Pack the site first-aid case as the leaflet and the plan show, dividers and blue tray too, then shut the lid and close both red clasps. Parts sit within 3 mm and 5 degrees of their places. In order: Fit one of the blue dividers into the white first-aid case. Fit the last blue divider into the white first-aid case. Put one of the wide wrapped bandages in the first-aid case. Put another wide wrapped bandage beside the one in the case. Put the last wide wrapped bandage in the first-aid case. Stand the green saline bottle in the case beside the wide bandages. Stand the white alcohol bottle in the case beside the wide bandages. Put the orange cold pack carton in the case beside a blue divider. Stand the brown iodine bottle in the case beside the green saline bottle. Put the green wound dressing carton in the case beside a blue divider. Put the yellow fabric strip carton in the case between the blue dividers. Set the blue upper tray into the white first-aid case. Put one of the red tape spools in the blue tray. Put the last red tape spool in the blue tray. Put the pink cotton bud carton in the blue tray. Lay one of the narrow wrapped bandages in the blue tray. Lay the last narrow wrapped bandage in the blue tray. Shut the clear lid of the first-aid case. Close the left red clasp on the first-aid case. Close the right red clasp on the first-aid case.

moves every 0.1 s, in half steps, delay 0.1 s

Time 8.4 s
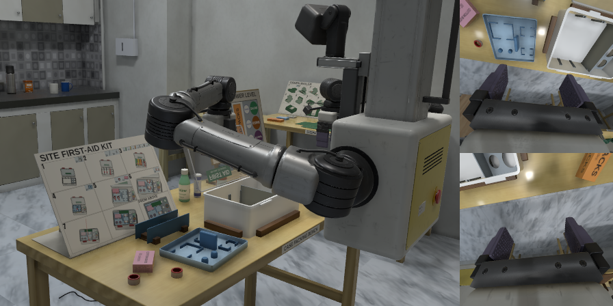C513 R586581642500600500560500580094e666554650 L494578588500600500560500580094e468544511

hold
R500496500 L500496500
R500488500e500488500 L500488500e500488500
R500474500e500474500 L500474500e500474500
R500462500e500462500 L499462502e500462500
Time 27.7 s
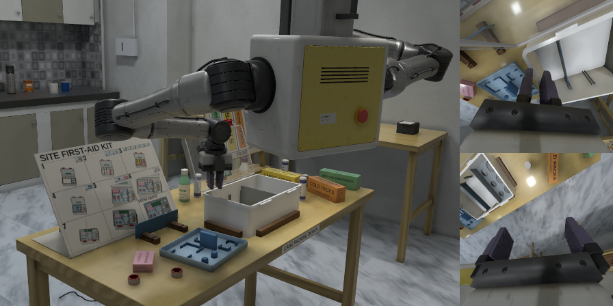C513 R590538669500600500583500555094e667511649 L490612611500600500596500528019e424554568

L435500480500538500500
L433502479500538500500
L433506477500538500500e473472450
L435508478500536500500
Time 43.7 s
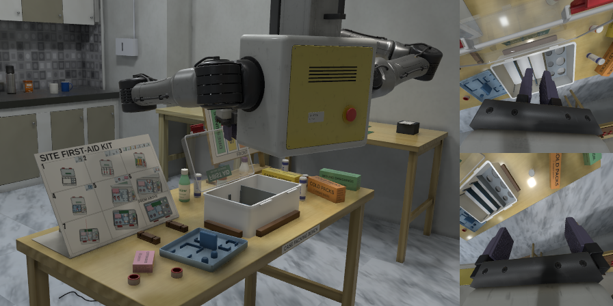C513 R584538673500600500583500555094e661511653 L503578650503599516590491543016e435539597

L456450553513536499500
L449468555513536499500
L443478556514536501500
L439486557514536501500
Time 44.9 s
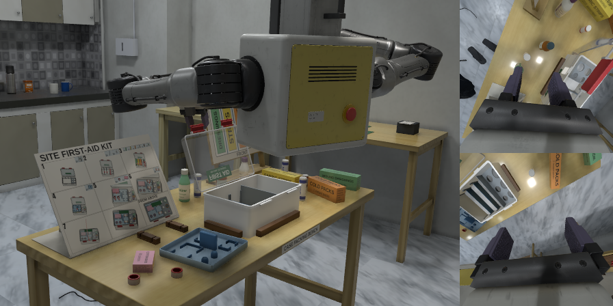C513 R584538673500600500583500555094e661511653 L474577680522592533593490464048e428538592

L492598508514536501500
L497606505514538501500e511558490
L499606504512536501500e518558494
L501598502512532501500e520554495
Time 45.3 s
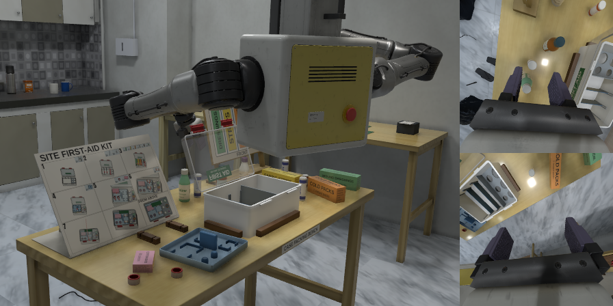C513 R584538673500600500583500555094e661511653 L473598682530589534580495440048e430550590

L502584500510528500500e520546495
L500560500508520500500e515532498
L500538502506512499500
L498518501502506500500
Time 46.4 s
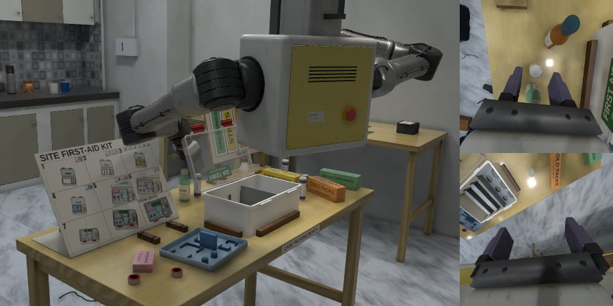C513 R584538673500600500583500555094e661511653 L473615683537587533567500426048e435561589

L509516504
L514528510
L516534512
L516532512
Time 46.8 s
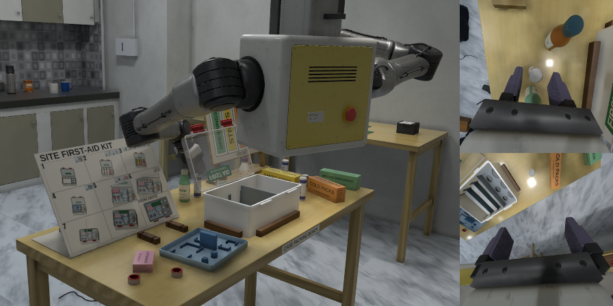C513 R584538673500600500583500555094e661511653 L475619684537587533567500426043e437562590

L512526511
L508518508
L505512503
hold
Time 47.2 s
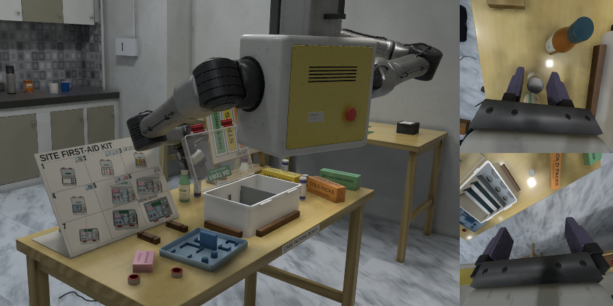C513 R584538673500600500583500555094e661511653 L477624686537587533567500426042e442565593

hold
hold
L500500502502500500460
L500500502500500500460
L500500500500500500460
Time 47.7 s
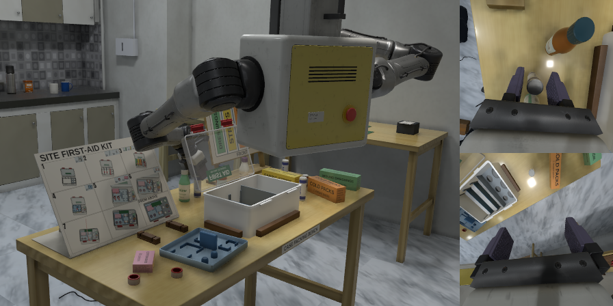C513 R584538673500600500583500555094e661511653 L477625686537587534567501426042e443565593

hold
L498500500500500500463
hold
L500500500
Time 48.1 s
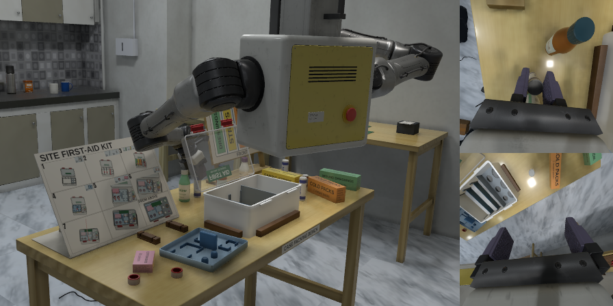C513 R584538673500600500583500555094e661511653 L477624686537587534567500426026e443565593

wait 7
L500494500
L500486500
L498468500
L500448498
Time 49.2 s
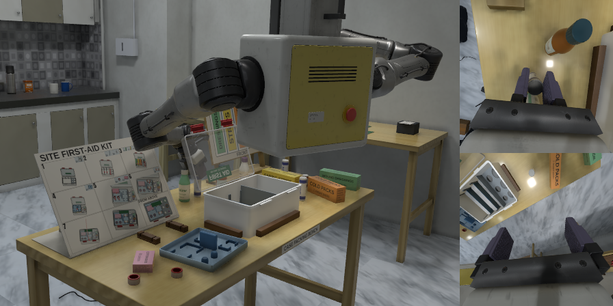C513 R584538673500600500583500555094e661511653 L477623686537587534567500426026e442565593

L500422498e471460499
L498404500e467448500
L498392500e469444501
L499386498e471444499
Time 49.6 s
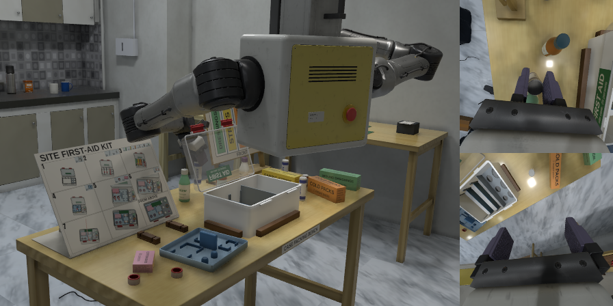C513 R584538673500600500583500555094e661511653 L477608686537587534567500426026e437557592

L499382496e475440502
L499384498
L499386498
L503386495
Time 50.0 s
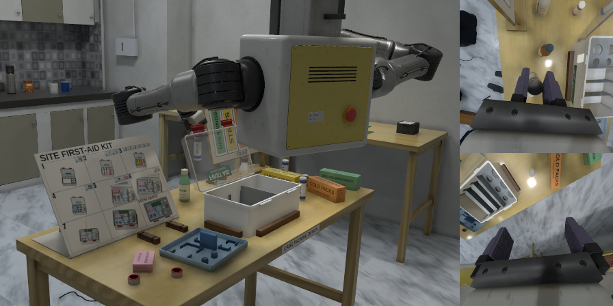C513 R584538673500600500583500555094e661511653 L476585685537587534567500426026e431545593

L512394486
L522404477500498500500e486446497
L536420462
L552432447500498500500
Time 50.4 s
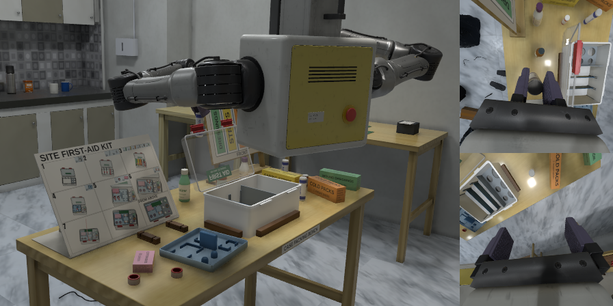C513 R584538673500600500583500555094e661511653 L479562682537587534568500426026e429534593

L569450439
L580462435500498500500
L588478435498496500500
L592488438499496498500e510482511
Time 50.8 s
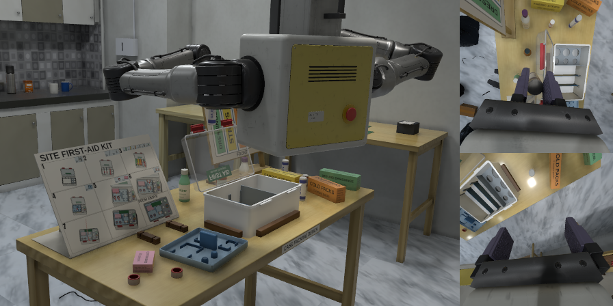C513 R584538673500600500583500555094e661511653 L492551670536587535569501428026e426528591

L595500447500496498500
L599510457500496500500
L604526470498494500500
L604534480500494500500
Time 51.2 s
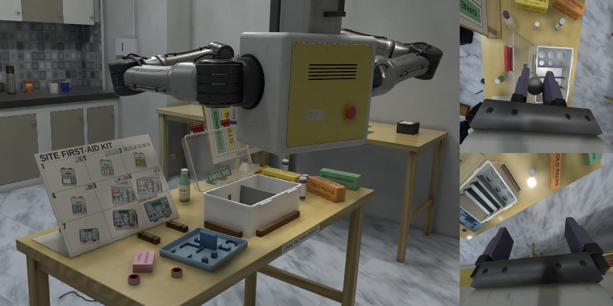C513 R584538673500600500583500555094e661510653 L511550659535587536572500430026e430526595

L593550484500494500500
L576562486
L553580486500496498500
L534596488500496500500
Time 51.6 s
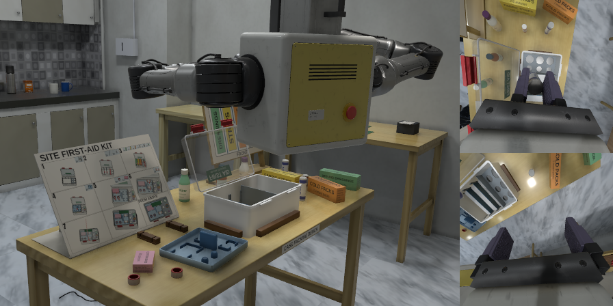C513 R584538673500600500583500555094e661510653 L530560655533587537574500433026e442530604

L518608486500496500500e513560499
L512612484500496500500
L508614485500496500500
L508612485500496500500
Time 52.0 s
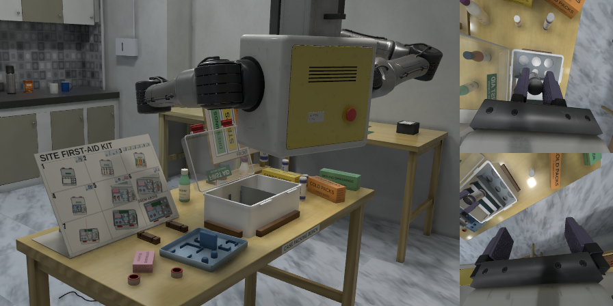C513 R584538673500600500583500555094e661512653 L536582653532587538576500435026e445543604

L508610485500496500500
L507602487500496500500e513560483
L504582491500496500500e512546486
L503562495e509536488
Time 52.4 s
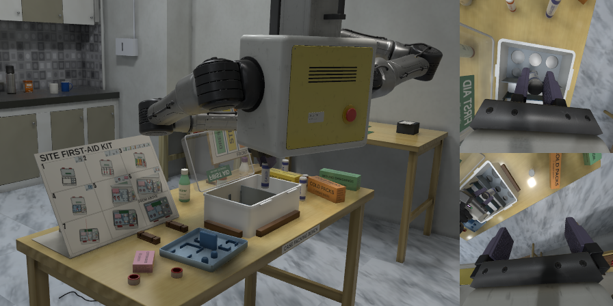C513 R584538673500600500583500555094e661511653 L537604650531587539578500438026e448558601

L501538496e506524491
L500518498e503510497
hold
hold
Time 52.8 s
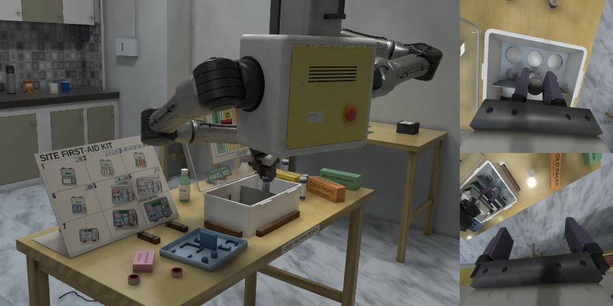C513 R584538673500600500583500555094e661511653 L538613649531587539579500438026e449563599

hold
L500500500
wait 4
L500502500
L500506500
L502510500
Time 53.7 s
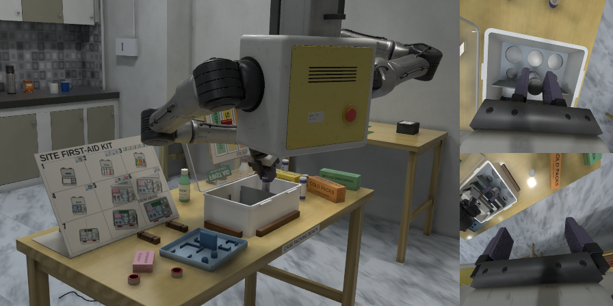C513 R584538673500600500583500555094e661511653 L538614649531587539579500438026e449563599

L502512500
L500512500
L498510501
L498510501
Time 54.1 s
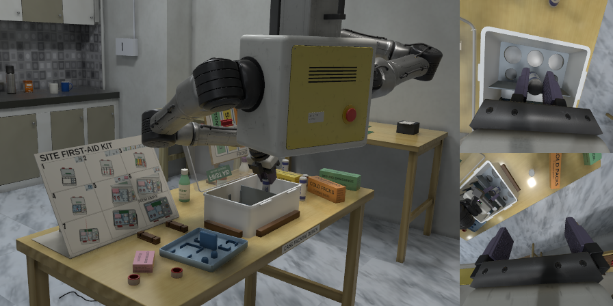C513 R584538673500600500583500555094e661511653 L538616649531587539579500438026e450564598

L500512500
L502512500
L500510500
L500510500
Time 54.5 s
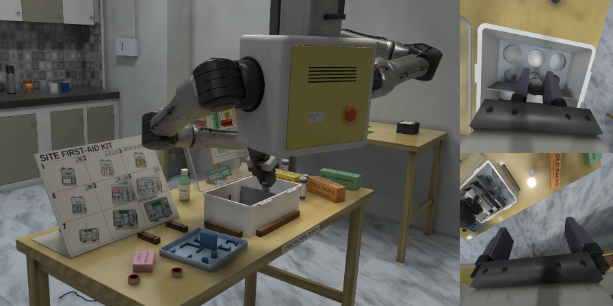C513 R584538673500600500583500555094e661511653 L538618649531587539579500438026e450566598

L500512500
L500512500
L500510500
L500510500
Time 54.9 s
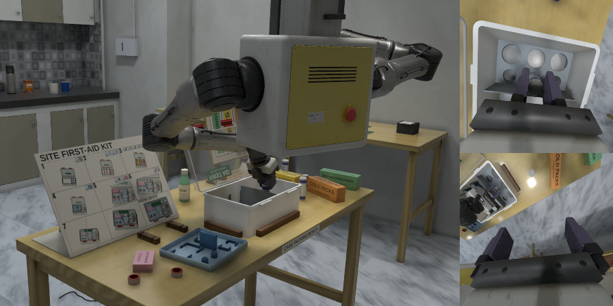C513 R584538673500600500583500555094e661511653 L538620649531587539579500438026e451567597

L500512500
L500512498
L500510498
hold
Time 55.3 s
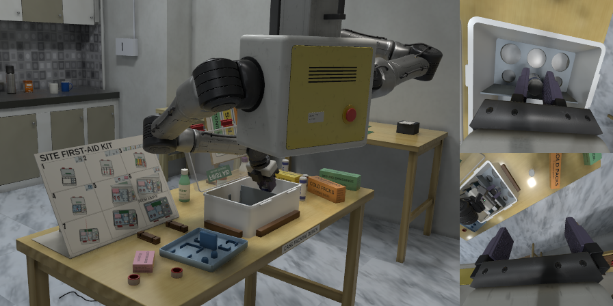C513 R584538673500600500583500555094e661511653 L538623649531587539579500438026e451568597

hold
hold
L500500502500500500510
L500500502500500500506
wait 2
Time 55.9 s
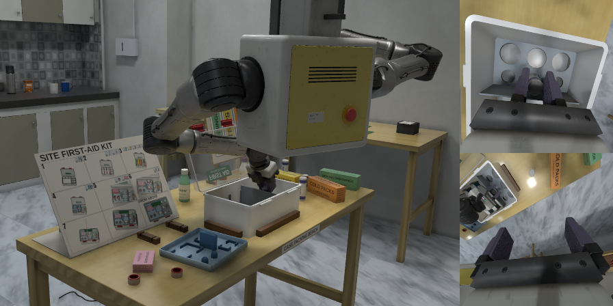C513 R584538673500600500583500555094e661511653 L538623649531587539579500438026e451569597

hold
hold
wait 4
R498510510500496500500 L500492500
R495520521500492500460 L499484498
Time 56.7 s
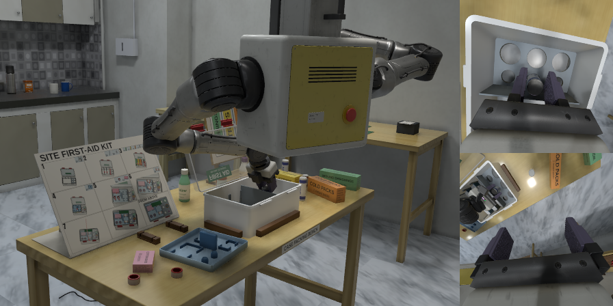C513 R584538673500600500583500555094e661511653 L538623649531587539579500438032e451569597

R490538539500484500460 L493472496
R487556554500478500460 L485464492
R483572570500472500460 L469458484e463470493
R479578577500468500500 L451454473500498500500e445466480
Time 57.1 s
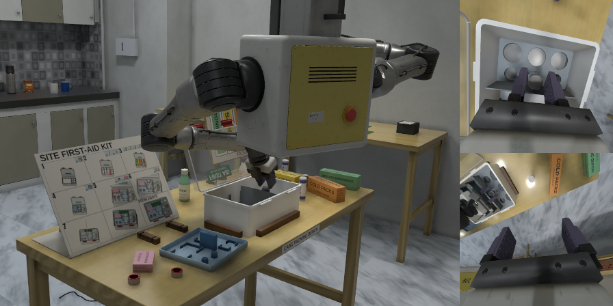C513 R582546681500600500577500564079e659511655 L536618648531587539579500438032e449566597

R478580581502466500500e465506535 L429456462e427466463
R478584581502466500500e460512537 L415458454e416466448
R480586582500466500500 L408462448e413464437
R479582583500466500500 L408462448500498498500e416460430
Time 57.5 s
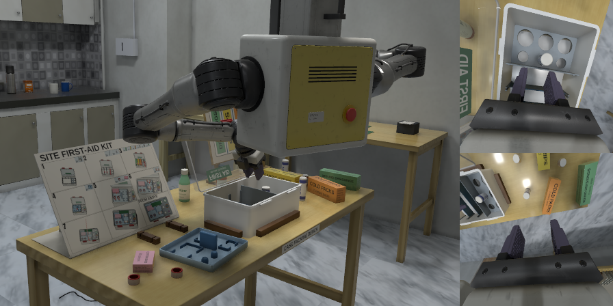C513 R578562697500600500560500580048e652511662 L523609641530587540579500439032e435559590

R479580583502466500500 L409462451
R480582582501466502500 L408460448
R480584582502466500500 L408460448498500500500
R480582582502466500500 L408462448498498500500
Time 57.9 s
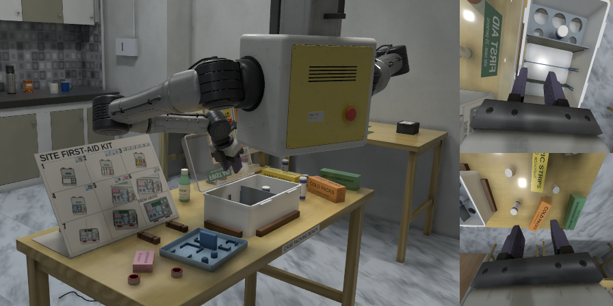C513 R574579714500600499539501592048e640512671 L504601631531586541580500440032e418551574

R477582583502466500500 L407462450
R477582583502466500500 L407462450
R477582583502466500500e411546534 L407466452498498500500e458446393
R480580582502466500500e406554528 L408476455498496501500e468452395
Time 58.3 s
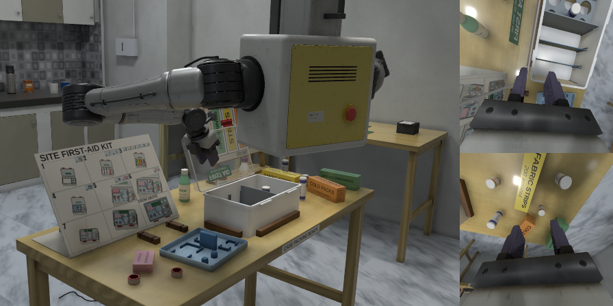C513 R570596731500600499516500599048e624519679 L485593620530586541581499441032e406541553

R481574576502470500500e411562519 L406494462495492503500
R484566566502474500500e412566513 L405514468490490506500
R488550549500480500500 L405534476488488507500
R492530531502486500500 L406546481487486509500
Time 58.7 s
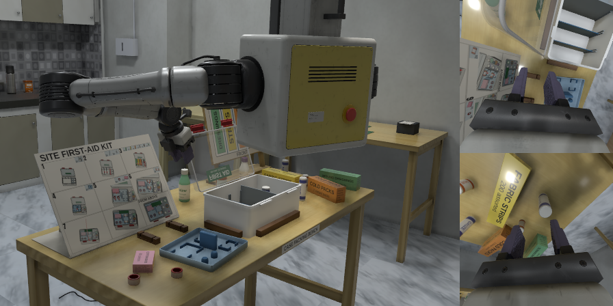C513 R566612746500600499494501600048e606531683 L465591612527588539583499445032e401533533

R496514516 L413548485487486509500
L427544486487488509500
R500500502500500500500 L447532491490492506500
L464520495495494505500
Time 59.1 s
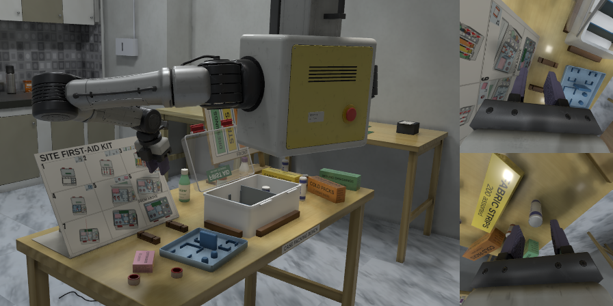C513 R565616750500600500488500599048e599537683 L448600608518593533588500453032e401534525

L482508498
hold
hold
hold
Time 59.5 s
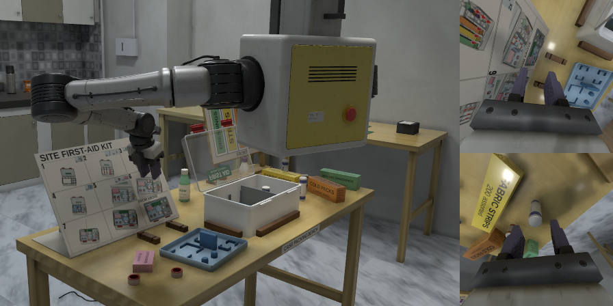C513 R565616750500600500488500599048e599537683 L443603607515594531589500455032e401534523

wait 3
R500508500500500500494
R499518498
R499530498
R499538498
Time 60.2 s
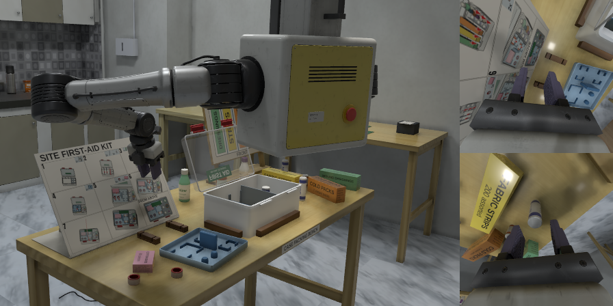C513 R565617750500600500488500599048e598538683 L443603607515594531589500455032e401534524

R500538498
R500532498
R500522500
R500512500
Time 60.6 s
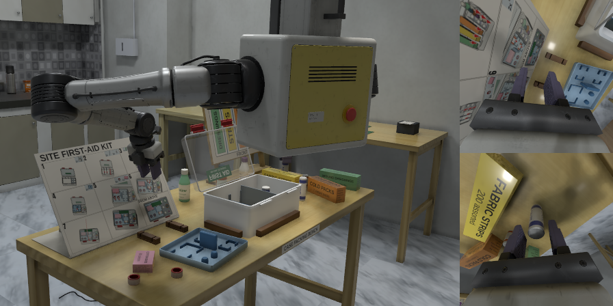C513 R564625750500600500488500599042e595543683 L443603607515594531589500455032e401534524

R500504500
hold
R500500502500500500460
R500500500500500500460
R500500500500500500460
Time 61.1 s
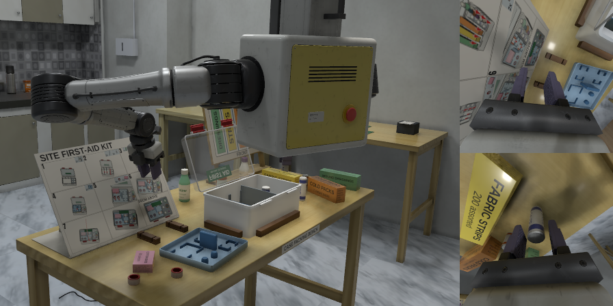C513 R564626750500600500488500599042e594545682 L443603607515594531589500455032e401534524

hold
R500500500500500500464
hold
hold
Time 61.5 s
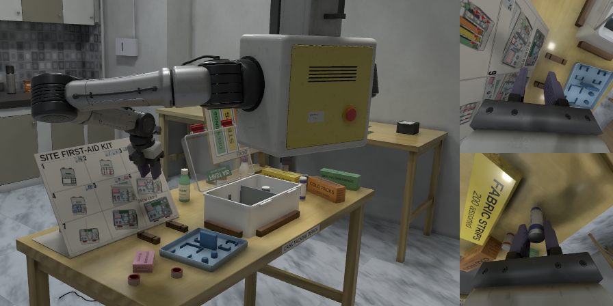C513 R565626750500600500488500599027e594545682 L443603607515594531589500455032e401534524

R500500500
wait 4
R500496500
R499488498
R497474489500498500500
R496458476500492500500e544446507
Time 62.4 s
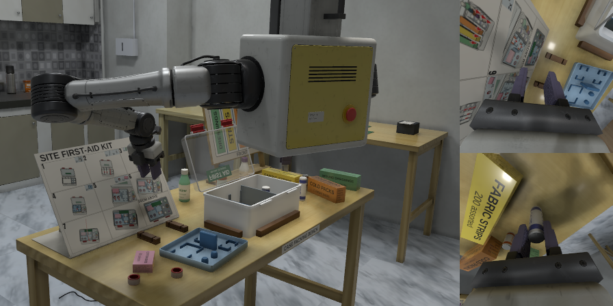C513 R564625749500600500488500599026e595544682 L443603607515594531589500455032e401534524

R492442457500488498500
R488430439499484498500
R483422428497480497500
R480422421497478497500
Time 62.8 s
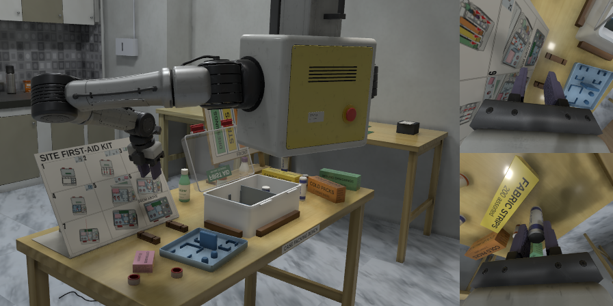C513 R563614741501600501480500598026e606531683 L443603607515594531589500455032e401534524

R477430418499478498500
R470442412498478500500e538452489
R461458406498478500500e520460493
R454472402498478500500
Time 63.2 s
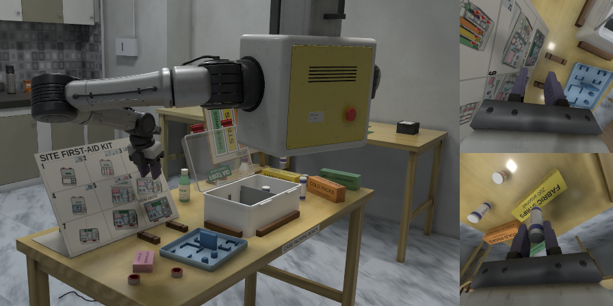C513 R558600725502600500465500594026e617520681 L443603607515594531589500455032e401534523

R451484399498478501500
R447490396498480501500 L500502500
R446492394500480502500e483490504
R445492396500478502500e474486506
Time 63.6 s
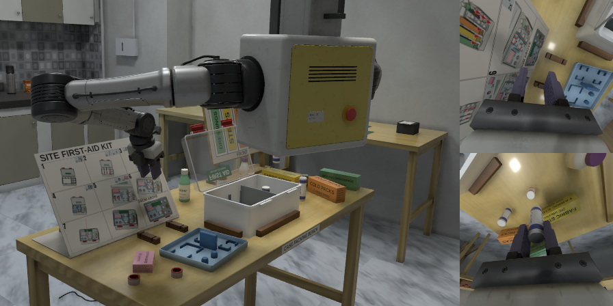C513 R548596704502600500452501588026e618516681 L443603607515594531589500455032e401534524

R447494396500478502500e463486507
R447494396498478501500
R449500399498478501500
R452508404500478502500
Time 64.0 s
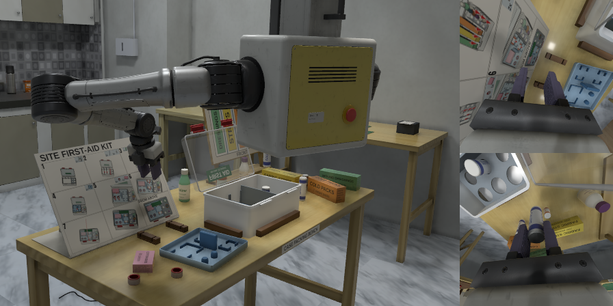C513 R537594683501600501439500579026e611513682 L443603607515594531589500455032e401534524

R458528413500480502500
R463548423500480502500e434524508
R470568437498482500500e435536506
R478576449500484500500e439544504 Le500494502
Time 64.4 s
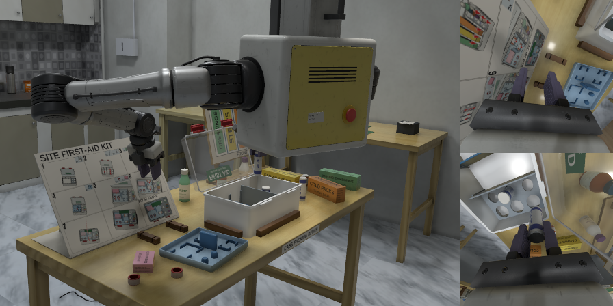C513 R528600664500600500428499569026e598516684 L443603607515594531589500455032e401534524

R484568463500488500500e454546503
R490550475500492502500e467534498
R495534488500494500500
R499516496
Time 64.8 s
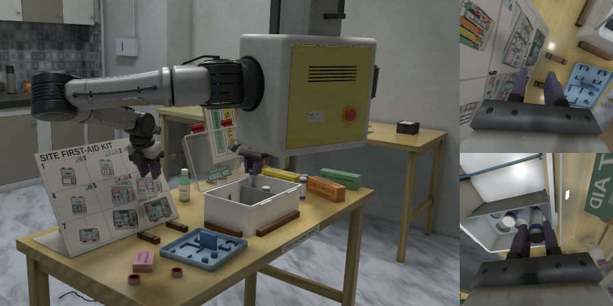C513 R524613656500600500422500562026e588524685 L443603607515594531589500455032e401533524

R500506500
hold
hold
hold
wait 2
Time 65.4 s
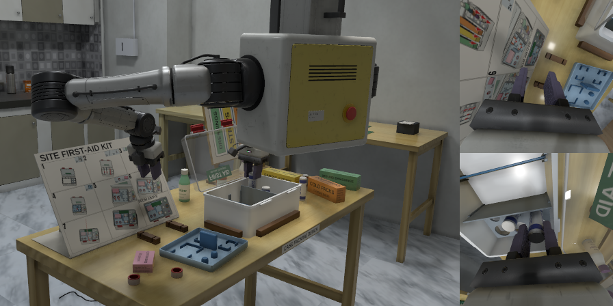C513 R524615655500600500421500561026e587526685 L443603607515594531589500455032e401533524

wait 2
R498502500
R498506500
R498510500
R500512500
R500512500
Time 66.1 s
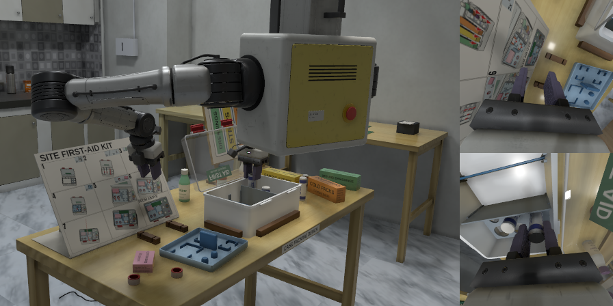C513 R524617655500600500421500561026e586527684 L443603607515594531589500455032e401533524

R500512500
R500510500
R500510500
R500510500
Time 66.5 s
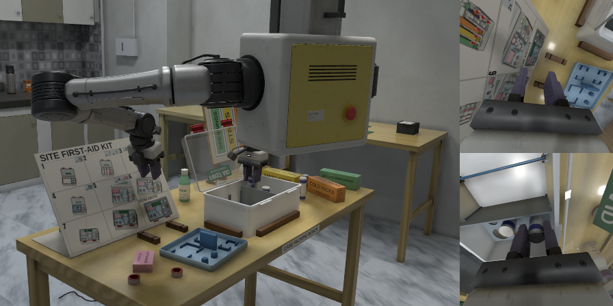C513 R524619655500600500421500561026e586528684 L443603607515594531589500455032e401533524

R500512500
R500512500
R500512500
R500512500
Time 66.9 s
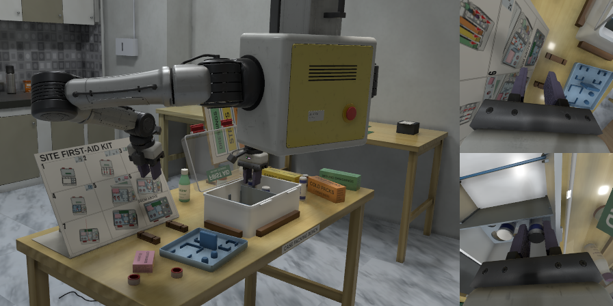C513 R524621655500600500421500561026e585530684 L443603607515594531589500455032e401533524

R500510500
R500510500
R500510500
R500512500
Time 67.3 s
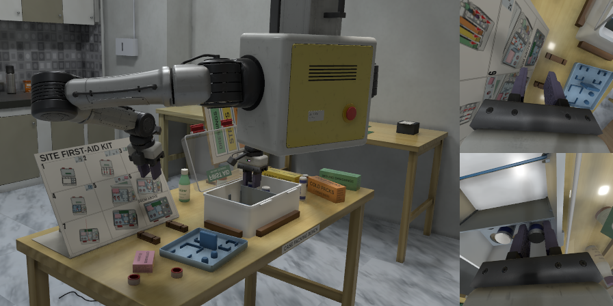C513 R524624655500600500421500561026e585531684 L443603607515594531589500455032e401533524

R500510500
hold
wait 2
R500500500500500500510
R500500500500500500506
